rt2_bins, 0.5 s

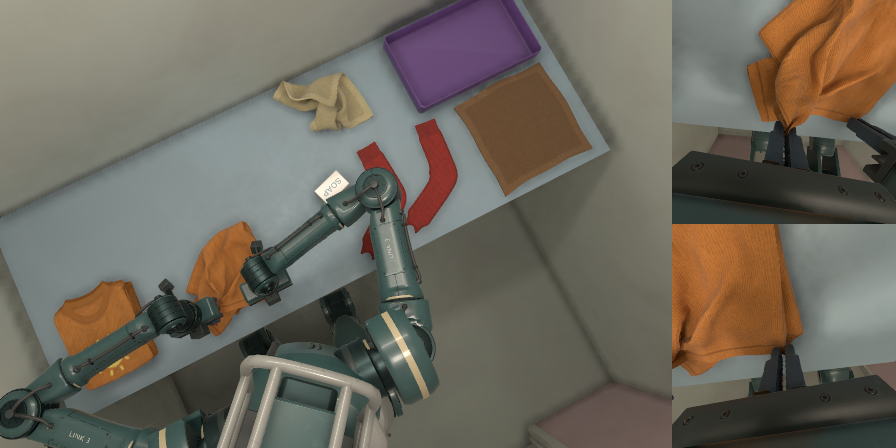R 270 -12 829, -17 8 -98, 0 -100 -8, 6. L 274 134 873, -18 -13 -97, 0 -99 14, 4. Base. Camera 207 -154 2061, 12 -6 -99, -45 -89 0

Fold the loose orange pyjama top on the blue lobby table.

0 128 128 128 128 128 128 248 128 128 128 128 128 128 249 128 128 128
